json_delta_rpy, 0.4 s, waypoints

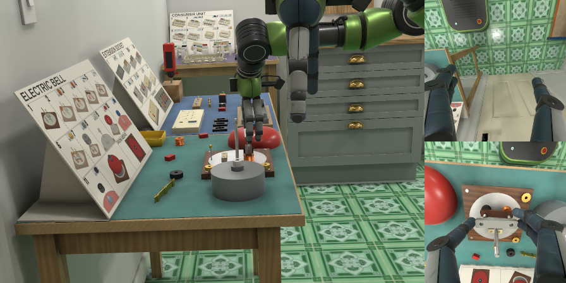R 465 -266 908, 0 1 -100, -15 99 1, 66, tips 0 -42 146, 12 37 146, -12 45 147. L 411 290 1115, 0 0 -100, 17 98 0, 126, tips 0 75 145, 12 -74 147, -12 -74 147. Base. Camera 489 917 1255, 6 -95 -30, -100 -4 -6

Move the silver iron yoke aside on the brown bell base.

{"right": {"position": {"x": -12.3, "y": -25.8, "z": 0.2}, "rotation": {"roll": 0.2, "pitch": 0.3, "yaw": 17.2}, "grip": 0.36, "thumb": {"thumb_x": 0.0, "thumb_y": 17.4, "thumb_z": -3.2}, "index": {"index_x": 0.0, "index_y": -9.9, "index_z": -1.7}, "middle": {"middle_x": 0.0, "middle_y": -17.3, "middle_z": -2.0}}, "left": {"position": {"x": -0.1, "y": -0.2, "z": 0.1}}, "base": {"forward": -0.1, "left": 0.0, "turn_left": 0.0}}
